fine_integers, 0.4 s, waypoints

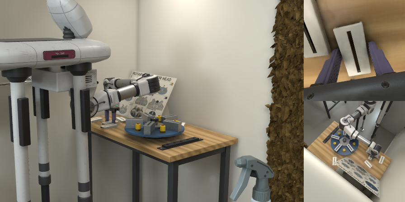R 628 287 13, 0 1 -100, 2 100 1, 48. Base. Camera -824 -1472 595, 70 69 -20, 70 -71 1
62832,28661,1336,-261,-31371,-123,4784,0,0,0

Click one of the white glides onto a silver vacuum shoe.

62828,28649,1354,-268,-31373,-129,784,-13,-7,1
